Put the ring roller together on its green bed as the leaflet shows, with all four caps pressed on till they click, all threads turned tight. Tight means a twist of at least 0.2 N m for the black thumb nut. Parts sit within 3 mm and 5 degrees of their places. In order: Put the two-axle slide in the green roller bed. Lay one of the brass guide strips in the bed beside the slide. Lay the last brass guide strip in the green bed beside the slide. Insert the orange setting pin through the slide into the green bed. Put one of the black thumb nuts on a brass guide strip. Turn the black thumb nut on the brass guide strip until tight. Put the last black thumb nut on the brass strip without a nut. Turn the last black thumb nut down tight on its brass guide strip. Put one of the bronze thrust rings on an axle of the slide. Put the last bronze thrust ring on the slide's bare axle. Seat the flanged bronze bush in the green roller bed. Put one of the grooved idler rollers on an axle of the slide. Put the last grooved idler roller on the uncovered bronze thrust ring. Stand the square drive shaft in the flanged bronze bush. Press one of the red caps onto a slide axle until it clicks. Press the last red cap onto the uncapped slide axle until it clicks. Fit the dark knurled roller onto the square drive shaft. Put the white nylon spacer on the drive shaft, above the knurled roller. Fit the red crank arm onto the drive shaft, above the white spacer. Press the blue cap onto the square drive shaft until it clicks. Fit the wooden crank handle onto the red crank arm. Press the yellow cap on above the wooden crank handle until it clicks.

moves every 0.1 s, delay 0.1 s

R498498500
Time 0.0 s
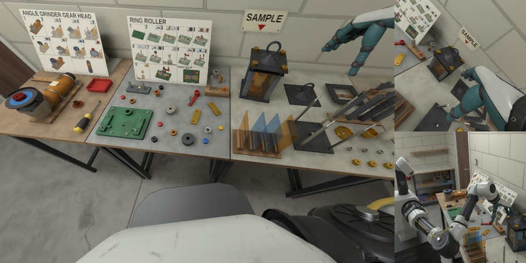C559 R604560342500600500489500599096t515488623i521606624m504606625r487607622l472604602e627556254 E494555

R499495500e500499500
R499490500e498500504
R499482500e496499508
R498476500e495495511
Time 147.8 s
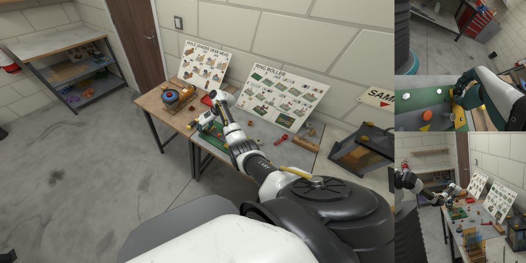C553 R513666373500600499403500477018t514530624i524562625m506563625r491541563l479539557e545616303 E478552

R499498499501528500500t504520493i498491497m500489495r499500497l500500498
R499498499501529500500t506523493i498490497m500487495r499500497l500501498
R500498499500529500500t508524492l500501498
R500498499500529500500t509524492r500501497l500501498
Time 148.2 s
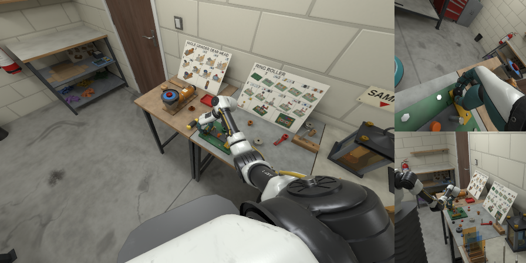C553 R513666373500600500401500515017t510530624i524561625m507563625r490541559l479540554e550623294 E478552

R500498499501529500500t511524492m498487494l500501498
R500498499501529500500
R500498500500530500500
R500498500500525500500t513523492m500485494r500502499l500501499
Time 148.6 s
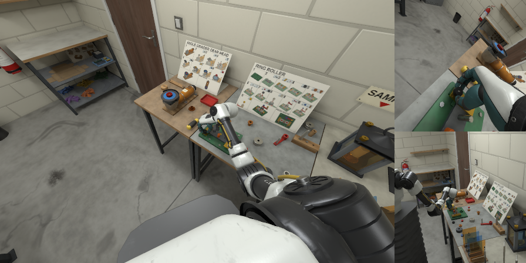C553 R513666373500600500415500552016t509531624i525561625m505563626r490541557l478541552e550628285 E478552

R500498499500518500500i497489496m500487494
R499498498500512499500
R499498498500511499500t515523492i497488495m499488495
R498498497500510499500
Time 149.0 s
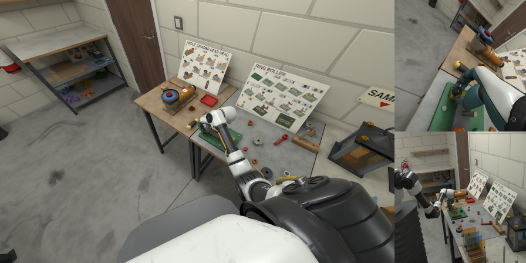C553 R513666374500600500429500571014t509532623i525562625m506560625r490543556l478542551e548630281 E478552

R498498497500510500500
R498498497500510500500t516522492i496486495m500491496
R497498496500510500500
R496498496499510500500t516522491i497485494m500494497
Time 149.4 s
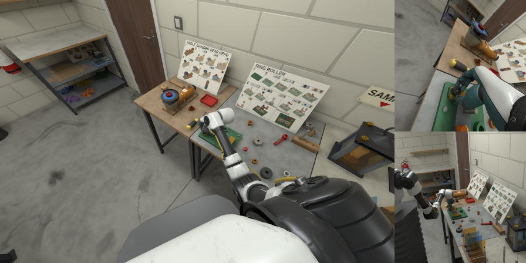C553 R514666374500600501440499580013t510533623i524563625m506557624r490543556l478542551e545631278 E478552

R496498496499510500500
R496498496499510500500
R496498496500510500500
R495498496500515500500t517521492i496483494
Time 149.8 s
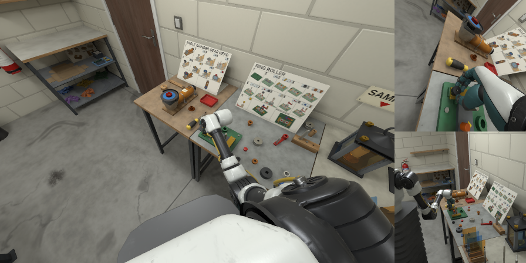C553 R514666374500600500451500587011t510534623i525563625m506557623r490543556l478542551e542632276 E478552

R495498496499522501500
R495498496499528501500m500496499
R494498496499529500500
R494499497500526500500
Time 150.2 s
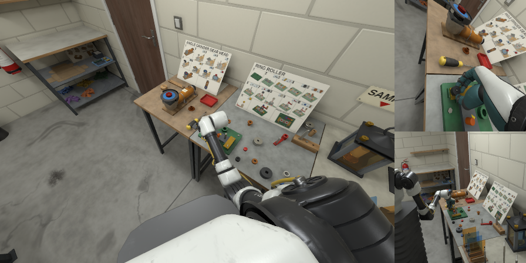C553 R514666374500600500480500598011t510534623i523563625m506556623r490543556l478542551e534633273 E478552

R494499497500521500500
R494499497500514500500
R494499498499507501500
hold
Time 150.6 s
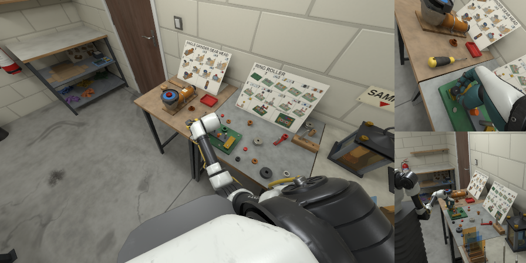C553 R514666373501600501505499600008t509535622i523563625m506554623r490543556l478542551e530632272 E478552

Ri498482493m500500499
hold
R498498499500500500500
hold
Rt516517493m500497498
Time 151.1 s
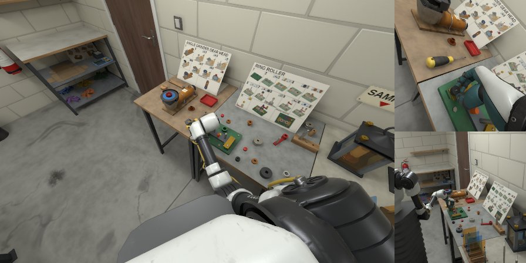C553 R515666374501600501506499600007t511536623i524563625m506554622r490543556l478542551e530633272 E478552

hold
R495499499499497501500t512514495i497487495m500498499
R493499499499481501500t505505499i499495499m500501501
R490499499499461501500t500499500i500501500m500503501
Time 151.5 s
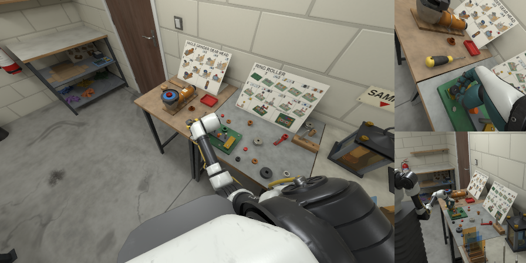C553 R515666374501600501498499600007t511535623i523563625m506551621r490543556l478542551e533633273 E478552

R491499498499447501500t500497500i501502500m500505501
R493499497499443501500t501497499i501503499m500507501
R493499497499441501500t503493501i500505500m501516504r500499502l500500502
R492499497499439501500t503493501i500504499m501520505r500498506l501498505
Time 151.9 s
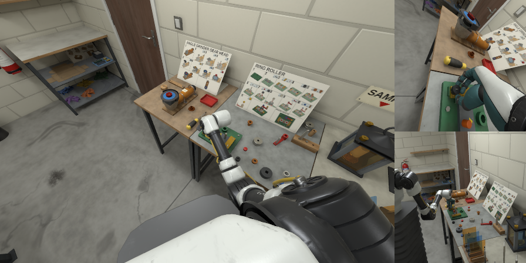C553 R514666374501600501431500573017t512530623i524569625m505555620r490543556l478542551e547630281 E478552

R493499496499438501500i499504500m501521505r500498504l501497506
R497497498499439500500t502498501i500499501m501510503r500497504l500499503
R500497499499441501500i500497501m500499501r500498503l500500502
R501497500499444501500m500495500r500499503l500500502
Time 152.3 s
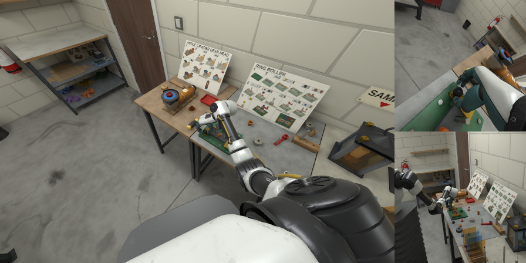C553 R513666373502600500400502509033t514525624i524572626m507575626r490540562l478540556e548619299 E478552

R501498499499450501500m500495499
R500498498499459501500t500499500r500500502
R499497497500469501500l501500501
R499497497500483500500r500501501
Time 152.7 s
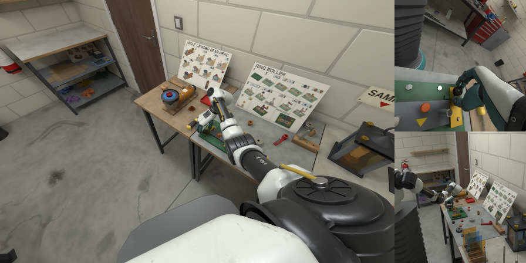C553 R513666373500600500414500449028t516526624i524569626m507569625r490539565l478540558e537606312 E478552

R499498498500494500500r500501501
R500498498l500499501
hold
hold
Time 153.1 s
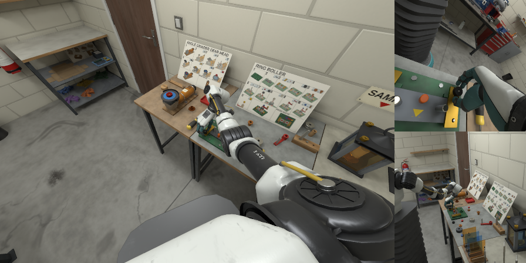C553 R513666373500600500420500441029t515525624i524569626m507569625r490540566l479539560e536604313 E478552

Rt500502500i500496500m500498500
Rt500504500i500493500m500495500
Rt500504500
Rt499504500i500493499m500495500
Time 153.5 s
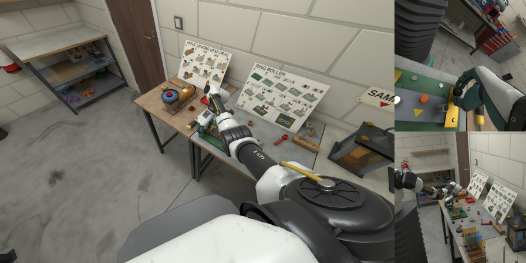C553 R513666373500600500419500441022t516528624i524564626m507565625r490540566l479539560e536604313 E478552

R500498498t499499500i500498499m500495500
Rt500502499i499497499m500499499
Rt501512497i498493498m499496498r500500498l500501498
Rt502519495i498490497m499493497r500500497l501500497
Rr500500497l501501497
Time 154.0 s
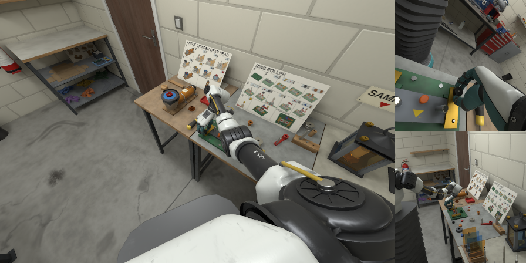C553 R513666373500600500419500441019t515529624i524563626m506564625r490540565l478539559e536604313 E478552

R500498499500507500500i499489497m500492497r500500497l501501497
R500498498500516500500r500500497
R500498498500523500500t501517494i498488496m500491496r500500497l500500498
R500498498500526500500t503520493i497488496m500490496r500500497l500500498
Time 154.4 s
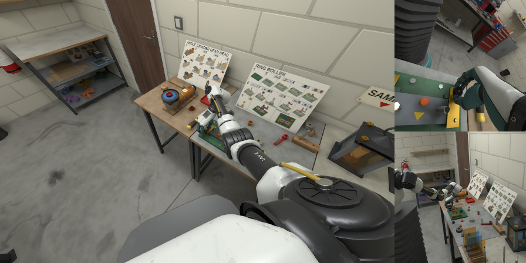C553 R514666373500600500412500452018t514530624i525562626m506564625r490540561l479540555e540610309 E478552

R499498499500528500500t505522492i497487495m500489495l500500498
R498497499501529500500r500501498l500501498
R498497500501529500500t508522493i497488496m499488495l500501498
R498497500501529500500t511522493r499501498
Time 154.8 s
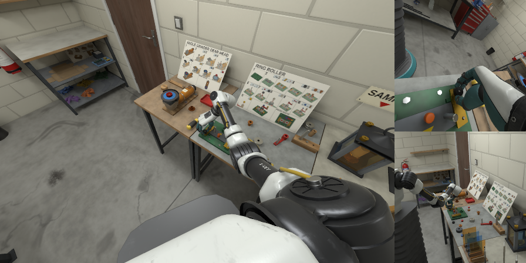C553 R513666373500600500401500488016t509531623i525560625m507564625r490541558l479541553e547619300 E478552

R499497501501524500500m498487495r499501499l500501499
R499497501501517500500t515523492
R499498501500513500500t516523492m499487494r500502499
R499498501500511500500
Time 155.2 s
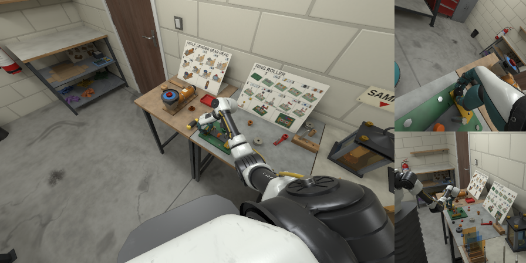C553 R513666373500600500402500517016t507531623i524560625m505563625r490542557l478542551e550623294 E478552

R500498499500496500500t517523492
Ri497487495m500491496
hold
R499499496
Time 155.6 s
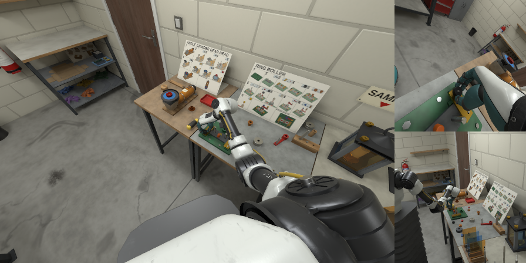C553 R513666373500600500401500516016t511531624i524562626m506561624r490543556l478542551e550622294 E478552

Rt515523492i497485495
Rt509513496i498492497m500495498
R498498496t501501500i500499500m500499500
R498498496500491499500t500498500i500502500m500502500
R499498497500470499500t501496500i500504500m500504500
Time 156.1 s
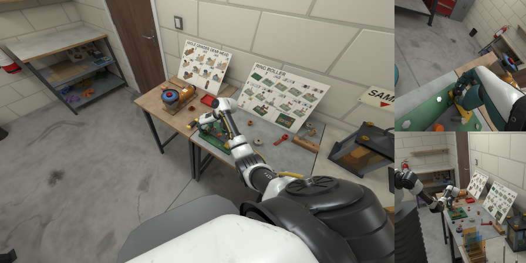C553 R513666373500600500401500512019t509528624i525563626m506563625r490543556l478542551e549622295 E478552

R500499497500454500500t503495500i500507500m500506500r500499502l500499501
R500498498500451500500t504496500m500506500r500497503l500498503
R499498498500455500500t503499501i499503500m500503501r500498506l501498506
R499497498499464500500r500499504l500500504
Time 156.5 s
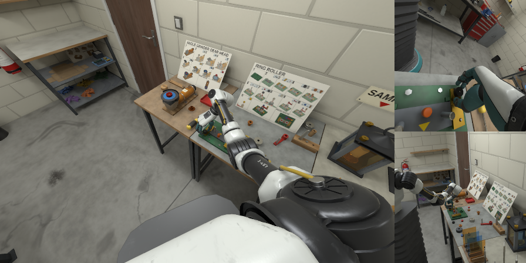C553 R513666373500600501412500452031t513524624i524570626m506570625r490540560l478540555e539609309 E478552

R500497498499474500500t501501500r500500503l500500503
R500497497500486500500t501500500i500499500r500500502l500500502
Rt501500500r500500502
R500498497500499499500r500500502
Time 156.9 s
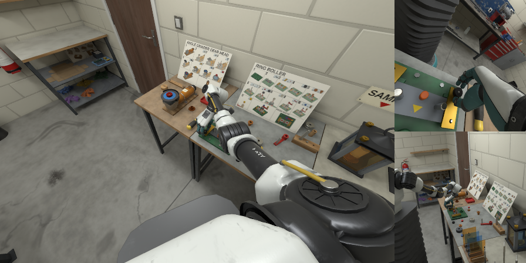C553 R513666372500600500427500432029t515525624i524569626m506569625r490540563l478540558e534602315 E478552

Rr500500502l501500501
R499498499r500500502
Rl500499501
Rl500499501
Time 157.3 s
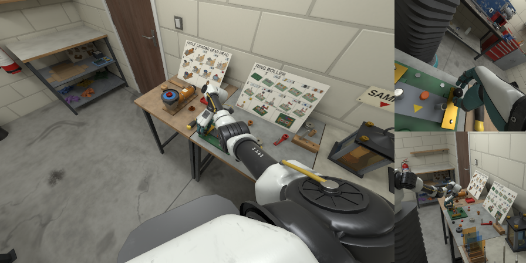C553 R513666372500600500427500432029t515525624i524569626m506569625r490540566l479540559e533601316 E478552

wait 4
R500498498
hold
hold
Rt500505500i500494500m500495500
hold
Rt500505500i500493500m500495500
